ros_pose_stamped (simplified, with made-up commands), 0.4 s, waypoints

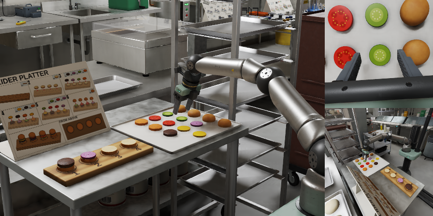R 797 -174 52, 34 0 -94, 0 -100 0, 66. Camera -555 1243 725, 68 -66 -32, -69 -72 0
pose: {position: {x: 0.7972, y: -0.1736, z: 0.0519}, orientation: {x: 0.985, y: 0.000, z: 0.174, w: 0.001}}
gripper: {position: 0.0659}

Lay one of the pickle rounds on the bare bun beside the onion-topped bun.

pose: {position: {x: 0.7986, y: -0.1739, z: 0.0194}, orientation: {x: 0.985, y: 0.001, z: 0.174, w: 0.000}}
